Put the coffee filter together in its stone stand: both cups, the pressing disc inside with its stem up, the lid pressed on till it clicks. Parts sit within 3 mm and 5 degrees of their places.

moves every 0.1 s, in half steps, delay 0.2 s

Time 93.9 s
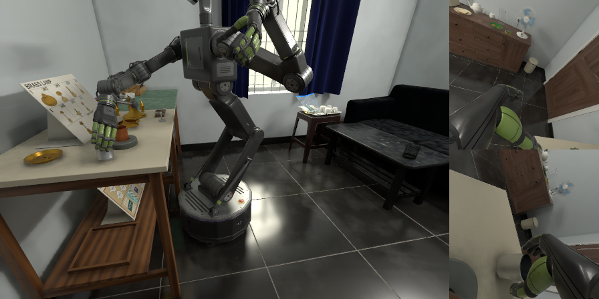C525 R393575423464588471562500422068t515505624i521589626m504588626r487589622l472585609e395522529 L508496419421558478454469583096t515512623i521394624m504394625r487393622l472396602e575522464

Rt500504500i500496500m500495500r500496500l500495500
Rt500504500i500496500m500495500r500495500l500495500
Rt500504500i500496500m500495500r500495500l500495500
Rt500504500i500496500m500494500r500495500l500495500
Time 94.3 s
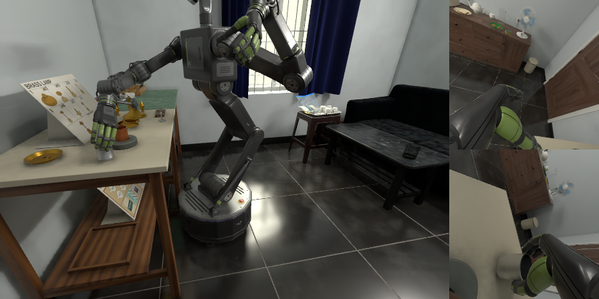C525 R393575423464588471562500422058t515510624i521584626m504582626r487584622l472578609e395522529 L508496419421558478454469583096t515512623i521394624m504394625r487393622l472396602e575522464

Rt500504500i500495500m500494500r500495500l500495500
Rt500504500i500495500m500494500r500495500l500495500
Rt500499500i500495500m500499500r500495500l501495500
Rt500501500i500499500m500498499r500494500l500498500
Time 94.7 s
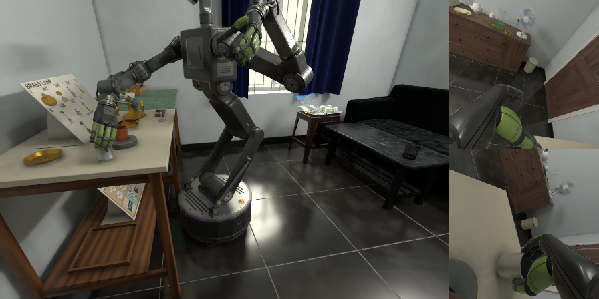C525 R393575423464588471562500422051t515512624i521579626m504577626r487578622l472572609e395522529 L508496419421558478454469583096t515512623i521394624m504394625r487393622l472396602e575522464

Rt500509499i500497499m500497498l500503500
Rt501518498i500494499m500495499
Rt501523497i500490499m500494499
Rt501521497i500490499m500493499
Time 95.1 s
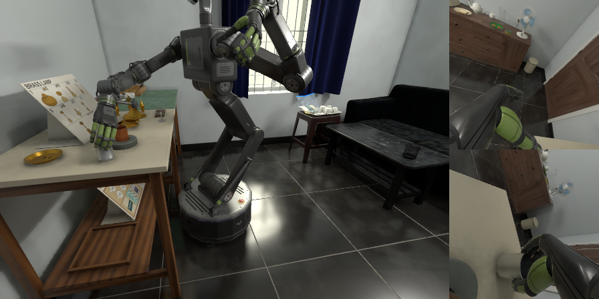C525 R393575423464588471562500422049t515513624i521578625m504577625r487573622l472573609e395522529 L508496419421558478454469583096t515512623i521394624m504394625r487393622l472396602e575522464

Rt501521496i499487498m500490498r500498500l500499500
hold
hold
R499480504
R501458504e481468500
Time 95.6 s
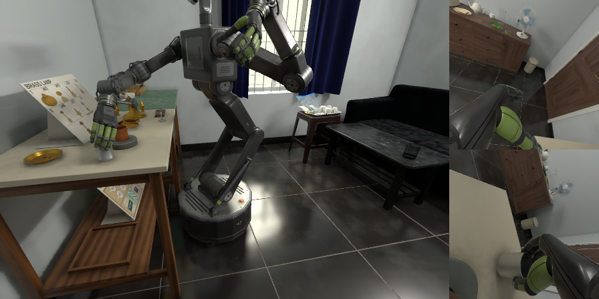C525 R393575423464588471562500422048t515515624i521578625m504577626r487571622l472573609e395522529 L508496419421558478454469583096t515512623i521394624m504394625r487393622l472396602e575522464

R500438513499500502500e464448506
R500430525e455448518
R499428546500498500500
R498430565
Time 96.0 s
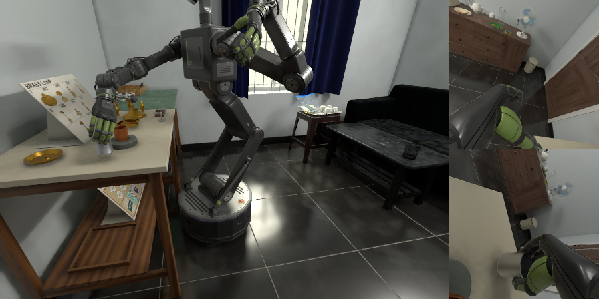C525 R393566425463588471562500422048t515515624i521578625m504577626r487571622l472573609e388513532 L508496419421558478454469583096t515512623i521394624m504394625r487393622l472396602e575522464

R498436580
R502444585
R502450590
R501458587502502501500
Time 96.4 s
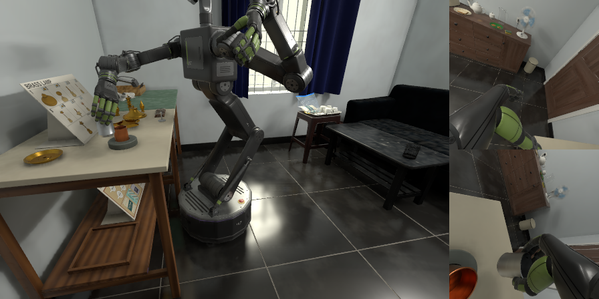C525 R393552439463588470563500422048t515515624i521578625m504577626r487571622l472572609e376508546 L508496419421558478454469583096t515512623i521394624m504394625r487393622l472396602e575522464

R501480570
R501500551
R500516530
R500522513
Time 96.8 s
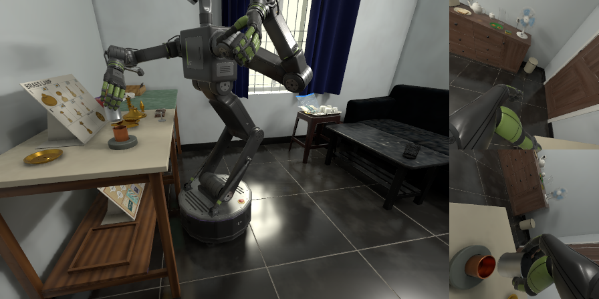C525 R393546455462588471562500422048t515515624i521578625m504577626r487571622l472572609e369507558 L508496420421558478454469583096t515512623i521394624m504394625r487393622l472396602e575522464

R501518503
R499512502
R499504502
hold
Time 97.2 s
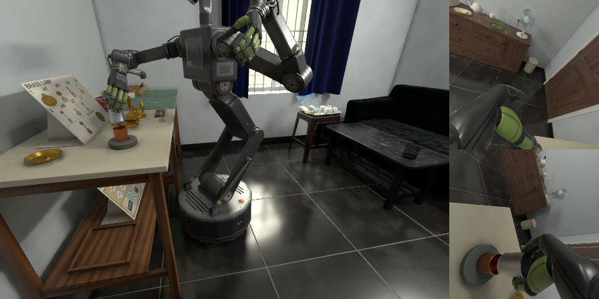C525 R394550457463588471562501422048t515515624i521578625m504577626r487571622l472572609e369509559 L508496419421558478454469583096t515512623i521394624m504394625r487393622l472396602e575522464

hold
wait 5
Rt500521496i500488498
hold
hold
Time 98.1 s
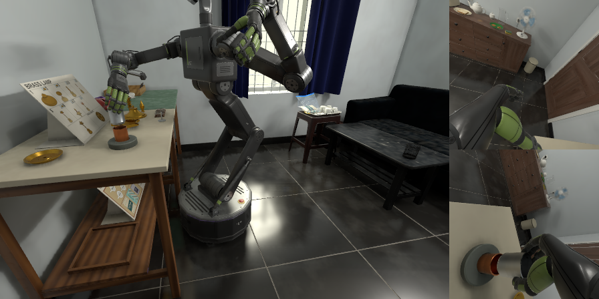C525 R393551457463588471562501422048t515515624i521578625m504577626r487571622l472572609e369509559 L508496419421558478454469583096t515512623i521394624m504394625r487393622l472396602e575522464

R499510504501500498500
R496522505501500496500
R496526505
R497520503
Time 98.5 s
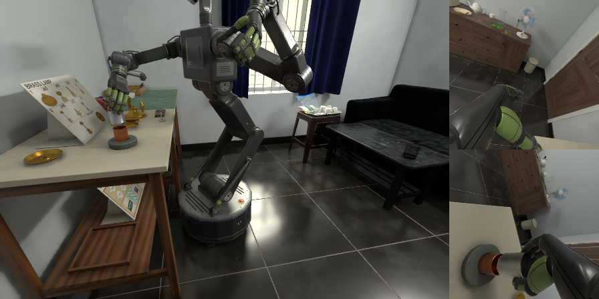C525 R393554457464589472562500422048t515515624i521578625m504577626r487571622l472572609e370511560 L508496419421558478454469583096t515512623i521394624m504394625r487393622l472396602e575522464

R499516502
R501512503
R501506503
hold
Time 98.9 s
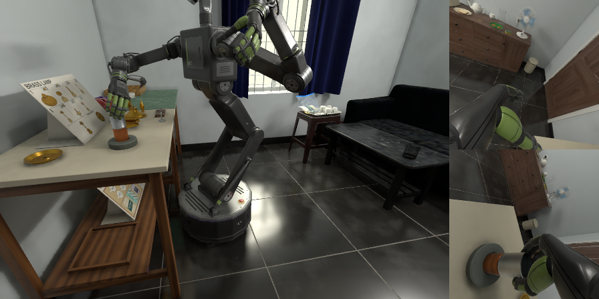C525 R393557457464589472562500422048t515515624i521578625m504577626r487571622l472572609e370513560 L508496419421558478454469583096t515512623i521394624m504394625r487393622l472396602e575522464

hold
Rt500511499i500494499m500496499
Rt501500500i500499500m500499500
Rt500498500i500502500m500502500r500502500l500502500
Rt500496500i500504500m500504500r500505500l500505500
Rt500491500i500511500m500512500r500516500l500514500
Rt500487500i500514500m500515500r500516500l500520498
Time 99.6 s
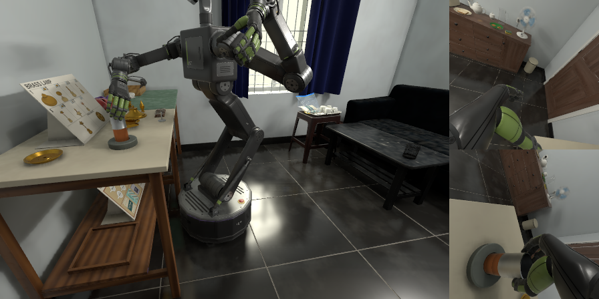C525 R393558458464589472562500422055t515511624i521581625m504580626r487574622l472576609e370513560 L508496419421558478454469583096t515512623i521394624m504394625r487393622l472396602e575522464

Rt500491500i500509500m500511500r500514500
Rt500496500r500509499
Rm500500499
hold
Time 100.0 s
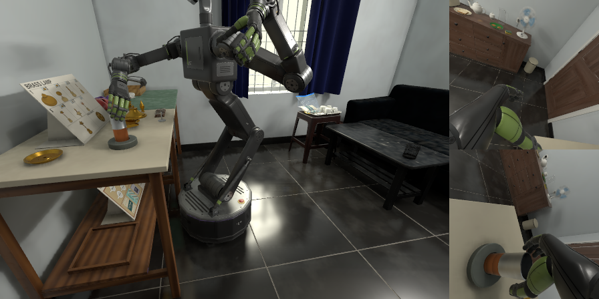C525 R393558458464589472562500422077t515501624i521592625m504593626r487592622l472594607e370513560 L508496419421558478454469583096t515512623i521394624m504394625r487393622l472396602e575522464

R499488502
R499470502
R500450506
R502438513501498498500
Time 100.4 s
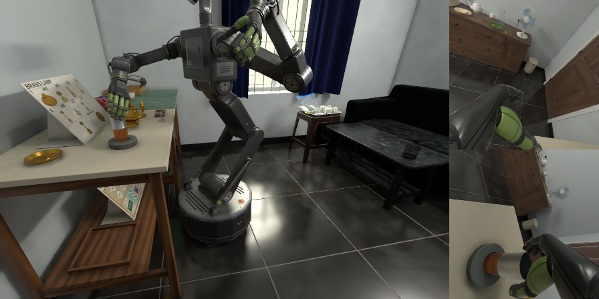C525 R393555457464589472562500422076t515501624i521592625m504592625r487593621l472594607e370512560 L508496419421558478454469583096t515512623i521394624m504394625r487393622l472396602e575522464

R503450535502494494500
R507480566506486489500
R509508588509482486500
R512522599509482486500
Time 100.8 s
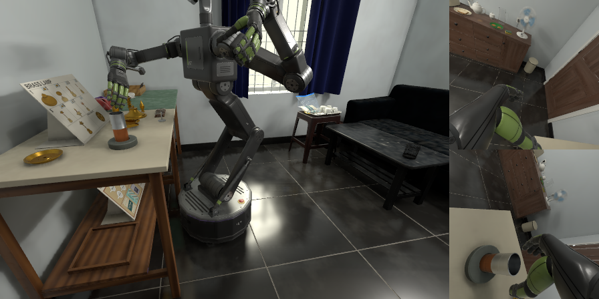C525 R394546465469591472566499425076t515501625i521592625m504592625r487593621l472594607e367507566 L508496419421558478454469583096t515512623i521394624m504394625r487393622l472396602e575522464

R514528600509482486500
R516528599509480486500
R516528599511480487500
R516528601510482489500
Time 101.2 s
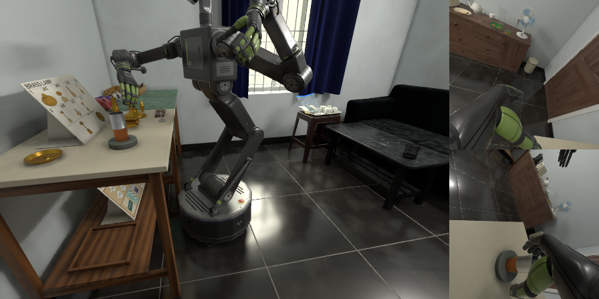C525 R398552488484595474577496436076t515501625i521592625m504592625r487593621l472594607e365510583 L508496420421558478454469583096t515512623i521394624m504394625r487393622l472396602e575522464

R516528601510484489500
R516528601510484489500
R516526601510482489500
R516526601512482489500
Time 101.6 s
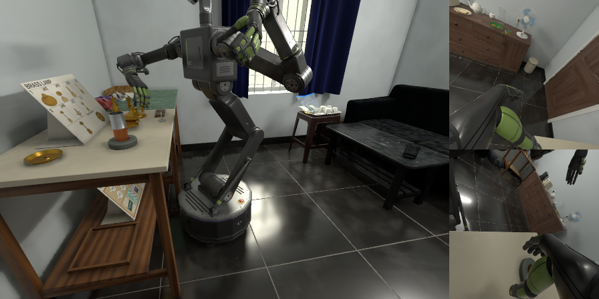C525 R402557507493597479583494444076t515501624i521592625m504592625r487593621l472594607e367512600 L508496420421558478454469583096t515512623i521394624m504394625r487393622l472396602e575523464

R516526599512484489500
R516526599514484490500e519484566
R514522592514484490500
R513520579512486489500
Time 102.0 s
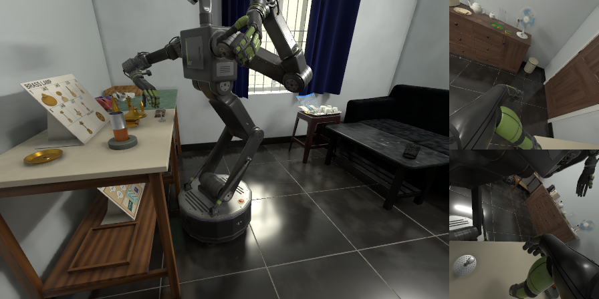C525 R406564531503599488589492456076t515501625i521592625m504592625r487593621l472594607e371510616 L508496420421558478454469583096t515512623i521394624m504394625r487393622l472396602e575523464

R509516560509490493500
R506512542508492494500
R503506529506494496500
R500504519
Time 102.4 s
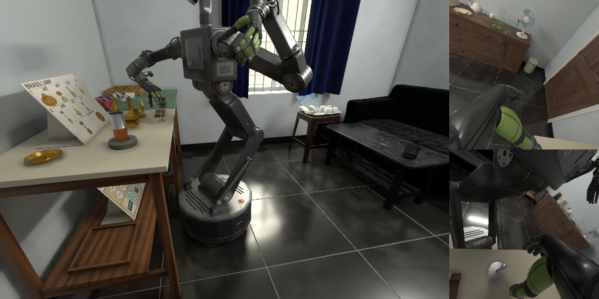C525 R409566542509599494592490462076t515501624i521592625m504592625r487593621l472594607e375508624 L508495420421558478454469583096t515512623i521394624m504394625r487393622l472396602e575523464

R500502511503498499500
hold
R499500502
hold
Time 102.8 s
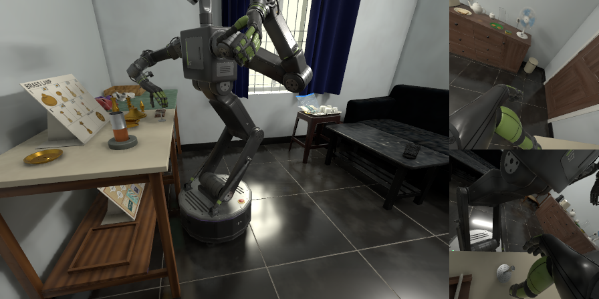C525 R409567545510599496592489463076t515501624i521592625m504592625r487593621l472594607e375508625 L508496420421558478454469583096t515512623i521394624m504394625r487393622l472396602e575523464

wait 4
R499500497
hold
hold
R498500499
hold
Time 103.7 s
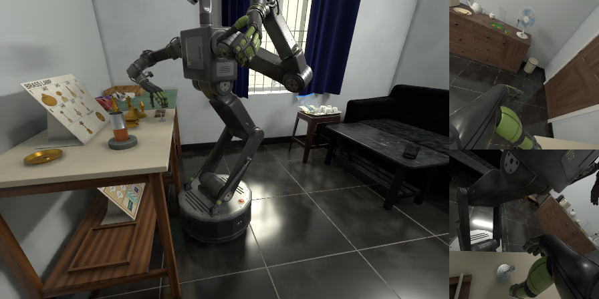C525 R409567545510599496592489463076t515501624i521592625m504592625r487593621l472594607e375508625 L508496420421558478454469583096t515512623i521394624m504394625r487393622l472396602e575523464

hold
Rt500499500i499502500m500495499r500498500
Rt500495500i497507500m500474491r500483497l501492502
Rt501490499i496510499m501460473r501456480l504470501
Rt500489498i495510498m502461460r503451456l507447480
Rm503478461r502468452l506454456
Rt500496499r502490466l503478454
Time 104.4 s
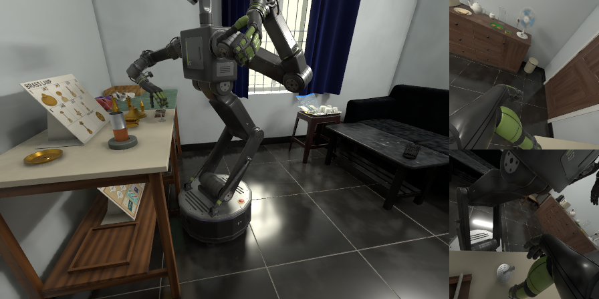C525 R409567545510599496592489463071t515494624i518601625m504558607r487560610l474573610e375508625 L508496420421558478454469583096t515512623i521394624m504394625r487393622l472396602e575523464

Rm500498490l501497474
Ri500501500m500499497r500500495
Rl501500498
Rm500500499r500500499
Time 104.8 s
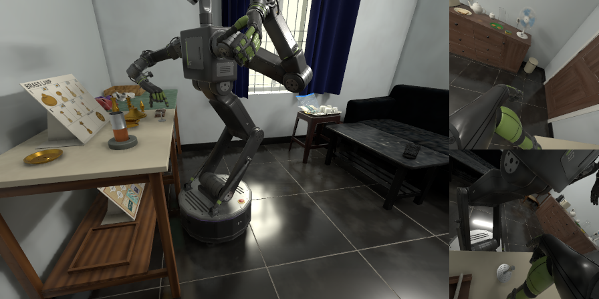C525 R409567545510599496592489463072t515488623i515605624m506544576r490540567l479538563e375508625 L508496420421558478454469583096t515512623i521394624m504394625r487393622l472396602e575523464

hold
Rl500500499
hold
hold
Rl500501499
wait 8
R504518501t500515502i500491502
R506536500t500518502i500488502
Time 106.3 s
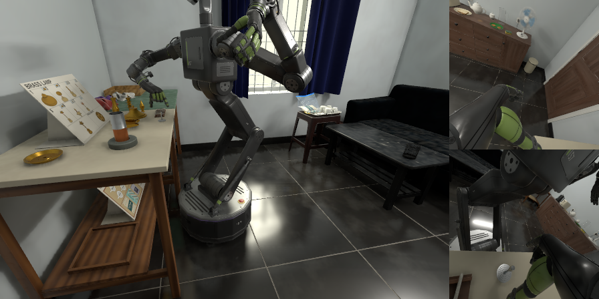C525 R409567545510599496592489463072t515488623i515606624m506544574r490540566l479539560e375508625 L508496420421558478454469583096t515512623i521394624m504394625r487393622l472396602e575523464

R504540499t500516501i500487501
R502532501t500511500i500489500
R500524500t500512500i500489500
R500514500t500514500i500489500
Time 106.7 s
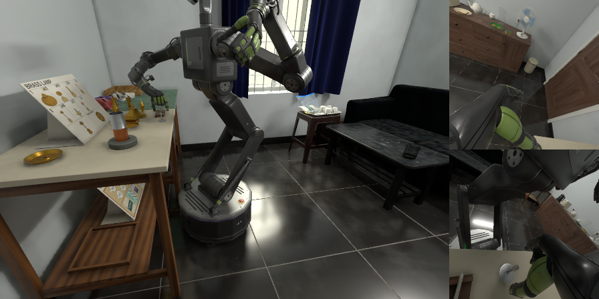C525 R410574545510599496592489463047t515505625i515592626m506544574r490540566l479539560e375511624 L508496420421558478454469583096t515512623i521394624m504394625r487393622l472396602e575523464

R500506500t500512500i500489500
Rt500509500i500488500
Rt500499500i500498500
Rt500504499i500494499m500500498r500500499l500500498
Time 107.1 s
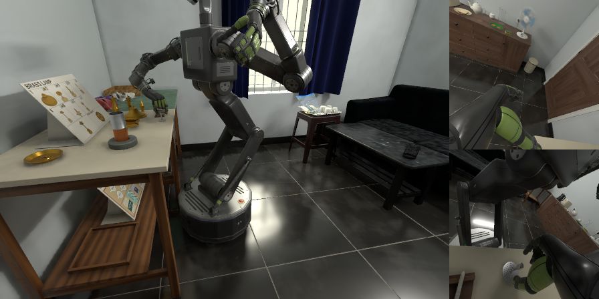C525 R410577545510599496592489463026t515520625i515578626m506544574r490540566l479539560e375512623 L508496420421558478454469583096t515512623i521394624m504394625r487393622l472396602e575523464

Rt500500499i500497500m500499500r500500501l501500500
Rt500505499i500492499m500500499r500500499l500500499
Rt500500501i500499500m500500501r500500501l500500501
Rt500505500i500496499m500500499r500500499l500500499
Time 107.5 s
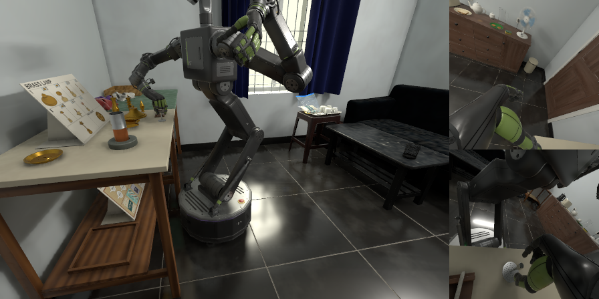C525 R410577545510599496592489463020t515523624i515572625m506543574r490540566l479539559e375512623 L508496420421558478454469583096t515512623i521394624m504394625r487393622l472396602e575523464

Rt500500501i500499500m500500501r500500501l500500501
Rt500499500i500500501
Rt500504500i500498501
Ri500496500
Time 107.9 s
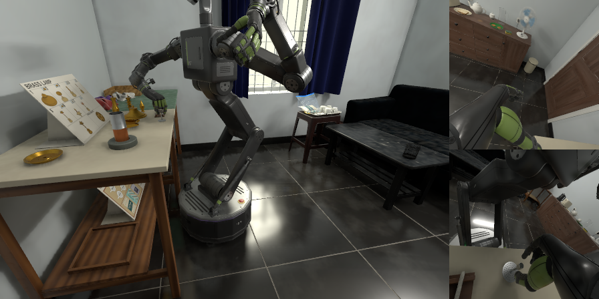C525 R410577545510599496592489463017t515525625i515569625m506543574r490540566l478539560e375512623 L508496420421558478454469583096t515512623i521394624m504394625r487393622l472396602e575523464

Ri500494500
Rt500505500i500494500
Ri500495500
Rt499504500i500494500
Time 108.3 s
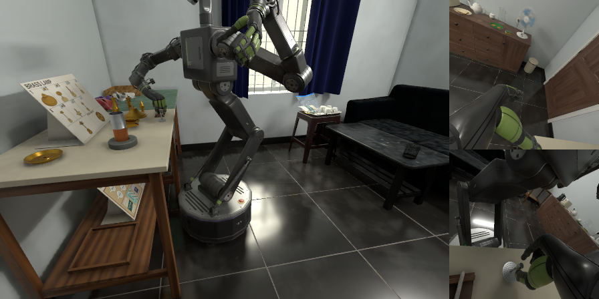C525 R410577545510599496592489463009t515530624i515564626m506543574r490540566l478539560e375512623 L508496420421558478454469583096t515512623i521394624m504394625r487393622l472396602e575523464

Rt500504500i501494500
Rt500504500i501494500
Rt500502500i500497500
Rt500504499i500495498r500500499l501500499
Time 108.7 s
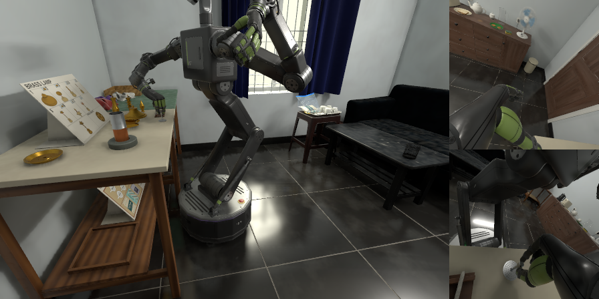C525 R410577545510599496592489463002t515534625i516559626m506543574r490540566l478539560e375512623 L508496420421558478454469583096t515512623i521394624m504394625r487393622l472396602e575523464

Rt501508497i501490496m500500497r500500497l501500497
Rt501510497i502489496
Rt501511496m500500497r500500497l501500497
Rm500500497r500500497l501500497
Rt501511497m500500497r500500497
